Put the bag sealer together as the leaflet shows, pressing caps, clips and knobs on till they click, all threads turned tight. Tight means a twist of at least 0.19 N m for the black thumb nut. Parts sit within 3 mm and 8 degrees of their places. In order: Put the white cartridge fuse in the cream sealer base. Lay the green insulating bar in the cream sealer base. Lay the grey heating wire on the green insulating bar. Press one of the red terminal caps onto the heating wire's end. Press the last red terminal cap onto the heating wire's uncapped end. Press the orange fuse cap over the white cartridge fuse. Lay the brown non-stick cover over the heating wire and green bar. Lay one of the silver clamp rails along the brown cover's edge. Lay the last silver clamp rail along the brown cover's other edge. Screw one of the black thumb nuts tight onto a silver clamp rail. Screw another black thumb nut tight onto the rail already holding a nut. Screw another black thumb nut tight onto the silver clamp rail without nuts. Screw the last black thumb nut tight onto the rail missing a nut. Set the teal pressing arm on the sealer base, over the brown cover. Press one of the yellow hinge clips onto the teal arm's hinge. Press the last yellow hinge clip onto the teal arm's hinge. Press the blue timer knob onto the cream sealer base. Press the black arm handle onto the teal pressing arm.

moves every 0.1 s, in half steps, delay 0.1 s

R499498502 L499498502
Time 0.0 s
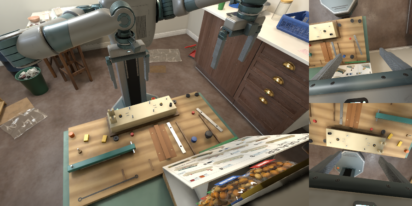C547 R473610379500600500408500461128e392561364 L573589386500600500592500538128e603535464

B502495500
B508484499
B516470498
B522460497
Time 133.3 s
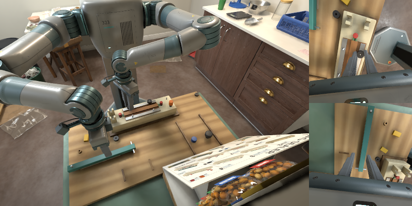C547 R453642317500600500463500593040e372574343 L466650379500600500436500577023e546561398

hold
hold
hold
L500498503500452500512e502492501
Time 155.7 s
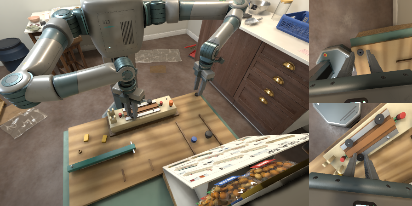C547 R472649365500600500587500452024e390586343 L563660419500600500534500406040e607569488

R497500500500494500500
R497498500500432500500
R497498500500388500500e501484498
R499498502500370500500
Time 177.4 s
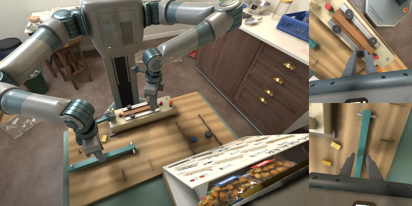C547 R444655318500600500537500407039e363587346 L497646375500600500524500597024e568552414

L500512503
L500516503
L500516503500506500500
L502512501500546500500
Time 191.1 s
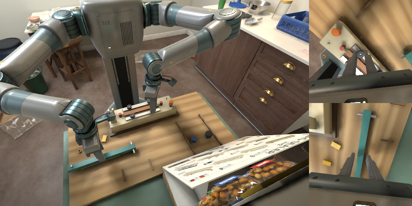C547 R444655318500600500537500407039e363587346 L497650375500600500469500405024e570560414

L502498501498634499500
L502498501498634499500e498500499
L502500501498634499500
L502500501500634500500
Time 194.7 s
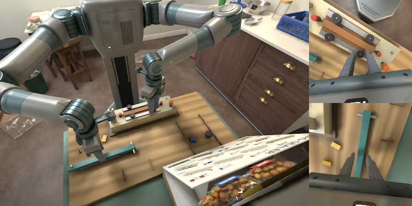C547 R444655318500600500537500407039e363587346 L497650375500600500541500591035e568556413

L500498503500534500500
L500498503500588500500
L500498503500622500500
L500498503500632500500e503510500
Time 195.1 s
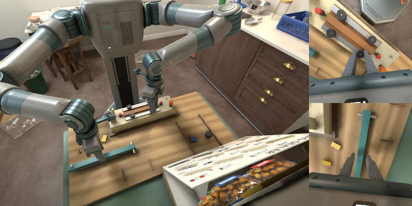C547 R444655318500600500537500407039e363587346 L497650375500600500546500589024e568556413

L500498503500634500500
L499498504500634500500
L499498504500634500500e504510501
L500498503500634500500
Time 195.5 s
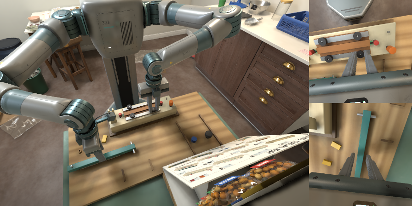C547 R444655318500600500537500407039e363587346 L497650375500600500596500526024e569557413

L502498504500632500500e500502500
L502498504500632500500
L502498504500634500500
L502498504500634500500
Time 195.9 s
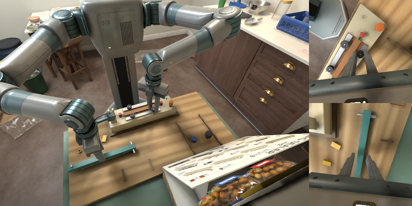C547 R444655318500600500537500407039e363587346 L497650375500600500585500447024e569558413

L502498504500634500500e504510501
L502498504500634500500
L503498502500634500500e500502500
L503498502500634500500
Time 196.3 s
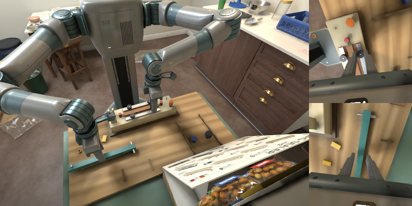C547 R444655318500600500537500407039e363587346 L497650375500600500518500402024e569560413

L503498502500632500500
L503498502500632500500e500504500
L503498502500634500500
L503498502500634500500
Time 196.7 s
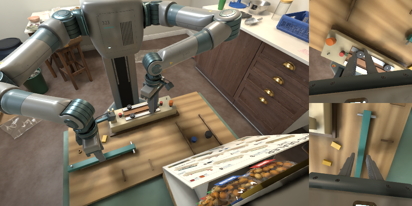C547 R444655318500600500537500407039e363587346 L497650375500600500439500420024e570560414

L502498501500634500500
L502498501500634500500e501506498
L502498501498634499500
L502498501498634499500
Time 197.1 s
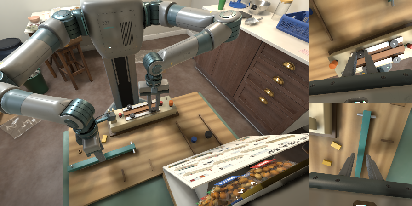C547 R444655318500600500537500407039e363587346 L497650376499600500400500491024e570562414

L502498501498630499500e498504499
L502498501498596499500
L502498501498552499500
hold
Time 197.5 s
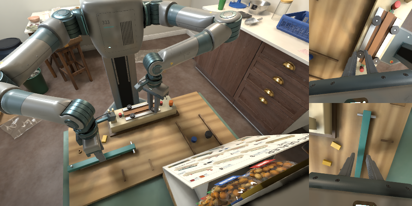C547 R444655318500600500537500407039e363587346 L497650376500600500422499563024e570562414

hold
hold
R502508501 L500498500498454499511
R500518500 L500498500498408499500e497496498
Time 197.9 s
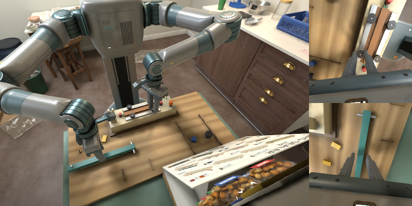C547 R444655318500600500537500407039e363587346 L497650375500600500428499569024e570562414

R500526500 L499498502500374500500
R499528502 L500498503500368500500
R500524503 L500498503500366500500e498498499
R500520503 L500498503500366500500
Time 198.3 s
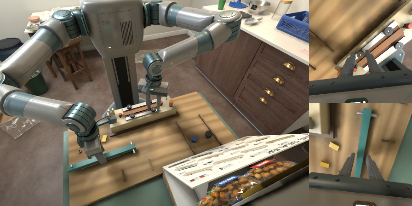C547 R444659318500600500537500407039e364589346 L497650375500600500401500511035e570562414

R500512503 L500498503500366500500
R500506503500500500461 L500498503500366500500e498498499
L500498503500366500500
L500498503500368500500
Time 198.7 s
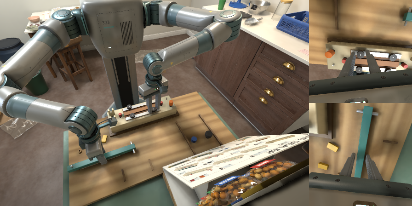C547 R444662318500600500537500407023e364591346 L497650375500600500425500434035e570561414

L500500503500368500500e498498499
L500500503500366500500
L500498503500366500500e497494498
L500498503502366501500
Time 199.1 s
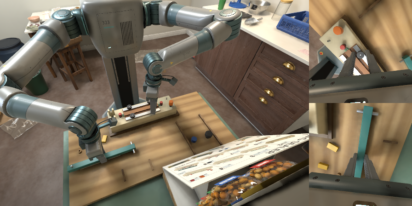C547 R444662318500600500537500407023e364591346 L497650375500600499498499400035e570560414

L500498503502366501500e498496499
L500498503500366500500
L499498502500368500500e497494498
L499498502500368500500
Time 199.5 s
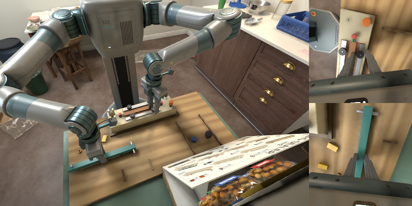C547 R444662318500600500537500407023e364590346 L497650375500600500573500432035e570559414

L500498503500366500500e498496499
L500498503500366500500
L502498501500366500500e496490499
L502498501502366501500
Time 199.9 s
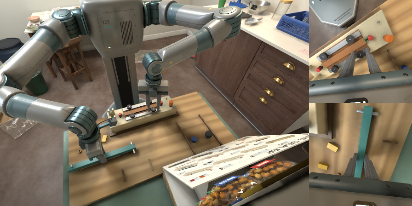C547 R444662318500600500537500407023e364590346 L497650375500600500600500508035e569558413

L502498501500366500500
L500498503499366502500
L500498503500370500500e498494499
L500498503500404500500
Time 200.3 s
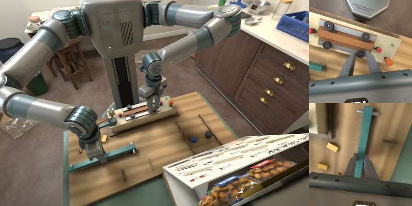C547 R444662318500600500537500407023e364591346 L497650375500600500562500579035e569557413

L499498502500452500465
L500500503500522500500
L500500503499582502500
L500500503499622502500e504512501
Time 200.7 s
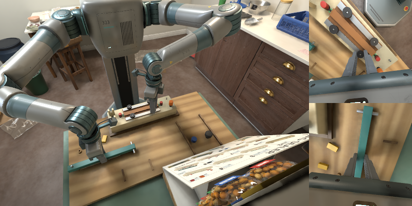C547 R444662318500600500537500407023e364591346 L497650375500600500529500596023e568556413

L500500503500636500500
L500500503500638500500
L500500503500638500500e503512500
L500500503500638500500
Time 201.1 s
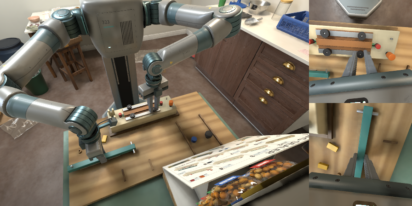C547 R444662318500600500537500407023e364590346 L497650375500600500588500547023e569557413

L500500503500638500500e500504500
L500500503500638500500
L502500504500638500500
L502500504500638500500e504510501
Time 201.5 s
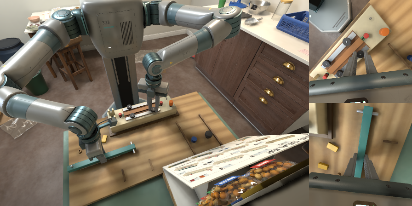C547 R444662318500600500537500407023e364591346 L497650375500600500593500464023e569558413

L502500504500638500500
L502500504500640500500
L502500504500640500500e500506500
L502500504500638500500
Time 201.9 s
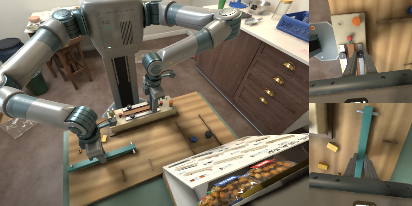C547 R444662318500600500537500407023e364590346 L497650375500600500533500406023e569560413

L503500502500638500500
L503500502500638500500e504510501
L503500502500638500500
L502500501500638500500e498502499
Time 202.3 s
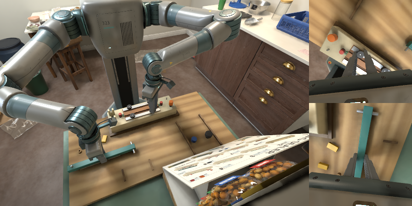C547 R444662318500600500537500407023e364591346 L497650375500600500450500413023e570561414

L502500501500638500500
L502500501500638500500
L502500501500638500500e503508500
L502500501498640499500
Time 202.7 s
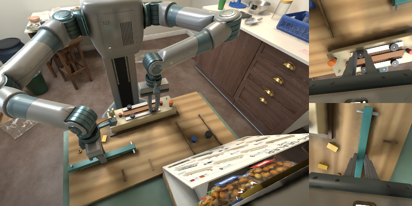C547 R444662318500600500537500407023e364591346 L497650375500600500402500481023e570561414

L502500501498636499500
L502500501498602499500
L502500501500556500500
hold
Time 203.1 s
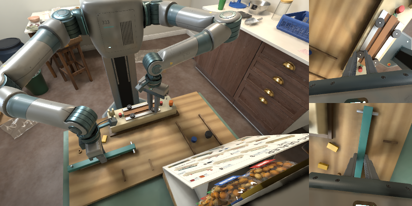C547 R444662318500600500537500407023e364591346 L497650375500600500417500556023e570562414

hold
L500500503500506500500
hold
L500500503500504500513
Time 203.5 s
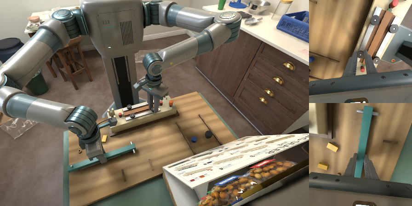C547 R444662318500600500537500407023e364591346 L497650375500600500422500562023e570563414

Le498496499
hold
hold
L500496503
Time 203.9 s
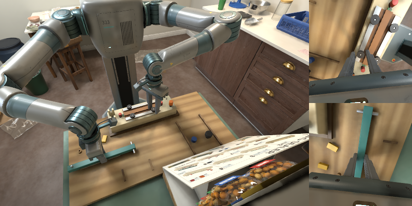C547 R444662318500600500537500407023e364591346 L497651375500600500422500563036e570562414

R500484503 L500486503
R500466503 L502472501500500500504
R506434512500484500500 L511464495500488500500
R513404526500464500500 L522468489500470500500
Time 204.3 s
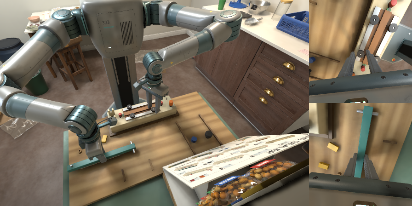C547 R444660318500600500537500407023e364590346 L497649375500600500423500563040e570561414

R527396548500430500500 L543478474500440500500
R539406567500404500500 L565486460500412500500e521492522
R546428577500384500500e534462490 L580492449500392500500e524494525
R547444580500378500500e537468492 L586496444498382499500e523496523
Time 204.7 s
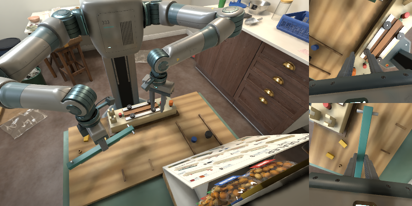C547 R448644325500600500568500427023e365582345 L504644371500600500407500536040e573558417

R545456581502376501500 L586500444498380499500e519502518
R546464584502376501500 L586506444498380499500e514508512
R547470582500376500500 L586510444500380500500e510514507
R547474582500376500500 L589514443500378500500e504514501
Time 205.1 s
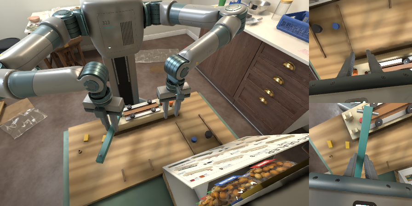C547 R456636339500600500600500495023e372577343 L519644360500600500407500464040e577558421

R545478581500376500500 L588520442498378499500e501514498
R545480581500376500500 L588526442498380499500e497520493
R545484581502376501500 L580538446498388499500e494530488
R546486584502376501500 L571546452498400499500e490538483
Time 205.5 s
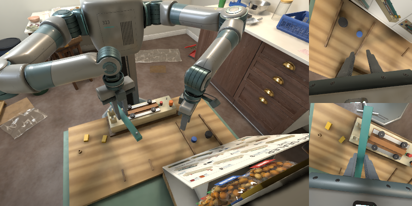C547 R465632353500600499574501567023e381575342 L535648350499600500458500409040e578560421

R546488584503378500500 L550550467500428497500e487538481
R545490581501378498500 L530544482500456497500e489532485
R540494572501390498500 L512530494e491520489
R531500561500408500500 L501512498498494499500
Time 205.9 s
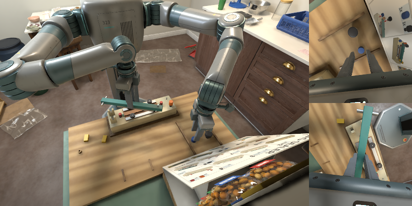C547 R473630368500600500506500600023e394574342 L546657343500600501506501400040e576566419

R520518541500440500500
R508540520
R501548506
R497540500
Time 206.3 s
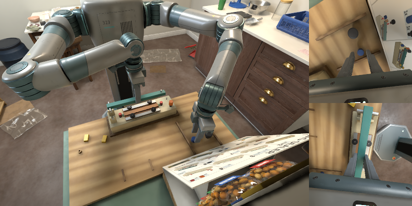C547 R478633376500600499463500593023e401576343 L546659342500600500509500400040e576567419

R497526500
R498516503500500500500
R499512502
R499508502
